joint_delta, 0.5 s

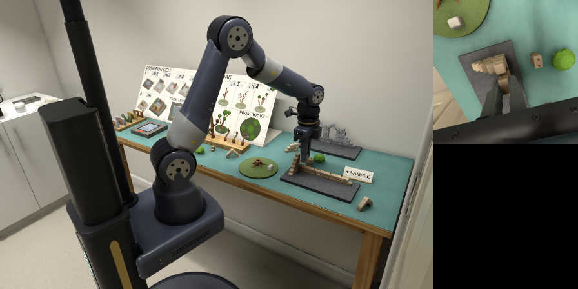R joints 16 37 85 0 58 -119, 510 -125 80, 1 0 -100, 97 23 1, 13. Torso joints 461. Base. Camera -256 -647 598, 53 72 -46, 78 -62 -7

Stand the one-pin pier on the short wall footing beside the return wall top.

R496502503500495504487 B500500500
